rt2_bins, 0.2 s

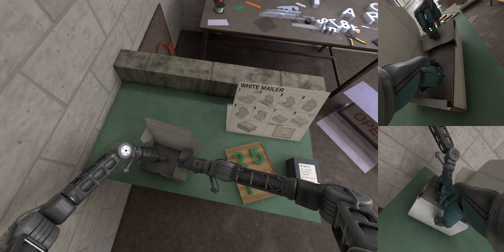R 359 -4 927, 13 28 -95, 41 86 31, 36, tips 15 24 124, 24 74 125, 6 76 125, -10 41 63. L 424 165 870, 0 0 -100, -8 100 0, 0, tips 33 -78 95, 29 -110 121, 5 -40 64, -10 -38 59. Base. Head -5 66. Camera 220 -5 1738, 41 -3 -91, -9 -100 0

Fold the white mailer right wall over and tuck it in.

0 127 126 128 130 126 128 200 128 128 128 127 127 129 128 128 128 128 128 128 128 128 128 128 128 128 255 128 128 128 128 128 128 128 128 128 128 128 128 128 128 128 128 128
